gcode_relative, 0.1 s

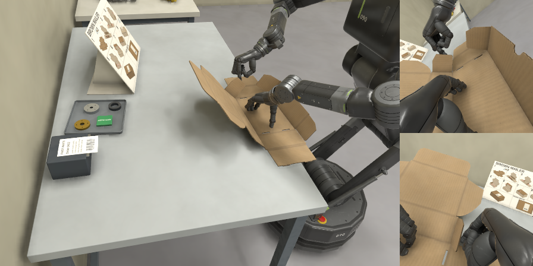R 461 -150 870, 26 36 -89, 97 -12 23, 0, tips 21 44 80, 18 46 124, 6 43 75, -10 40 66, -23 38 60. L 424 26 815, 2 -3 -100, -22 98 -3, 96, tips 15 10 123, 21 -104 125, 4 -103 125, -12 -104 122, -28 -102 104. Base. Camera 925 903 1551, -21 -73 -65, -97 24 4

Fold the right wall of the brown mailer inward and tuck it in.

T1 G91 G1 X-7.4 Y-10.7 Z0.7 A-2.8 B-2.1 C-0.5 S0.0
T2 G91 G1 X0.0 Y0.0 Z0.0 A0.0 B0.0 C0.0 S84.0
T2 M100 (middle) -1.2 -0.6 -0.2
